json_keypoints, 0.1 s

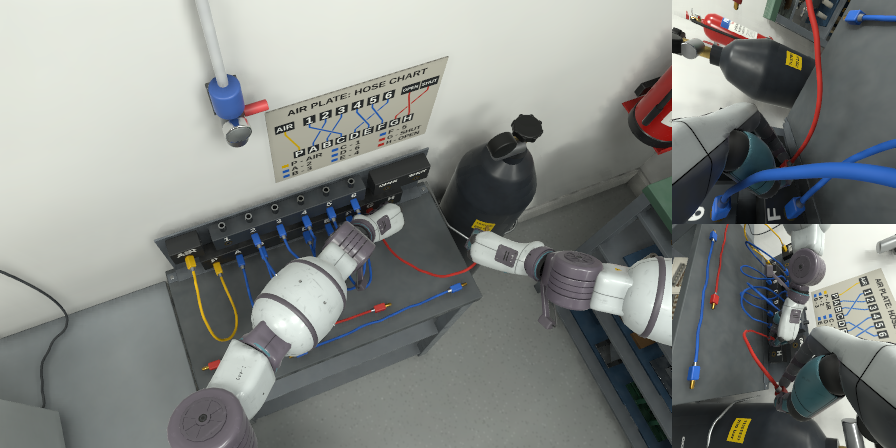R 630 -333 958, 48 -33 -81, 62 78 5, 1, tips 20 44 153, 24 74 155, 9 56 78. L 824 -162 827, 59 -1 -81, -6 100 -6, 0, tips 21 -46 152, 25 -75 155, 9 -55 80. Base. Camera 347 153 2059, 36 -17 -92, -37 -93 2
{"right": {"points": [571.7, -293.3, 1055.2, 623.4, -341.5, 957.8, 636.3, -325.4, 958.8], "thumb": [20.5, 43.9, 153.3], "index": [23.8, 74.2, 155.0], "middle": [8.9, 55.8, 78.3]}, "left": {"points": [753.6, -160.9, 924.0, 823.3, -152.4, 826.2, 824.5, -172.3, 827.3], "thumb": [20.6, -45.7, 152.2], "index": [24.7, -74.9, 154.7], "middle": [8.7, -55.3, 79.5]}, "base": [0.0, 0.0, 0.000]}

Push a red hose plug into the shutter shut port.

{"right": {"points": [571.6, -292.7, 1056.0, 623.6, -340.7, 958.6, 636.0, -325.0, 959.6], "thumb": [22.4, 60.8, 148.1], "index": [26.8, 56.3, 149.0], "middle": [8.9, 55.8, 78.5]}, "left": {"points": [747.2, -158.9, 930.7, 817.4, -150.2, 833.2, 818.6, -170.5, 834.4], "thumb": [21.6, -38.7, 153.2], "index": [23.7, -76.9, 154.7], "middle": [8.7, -54.3, 90.5]}, "base": [0.2, 0.0, 0.000]}
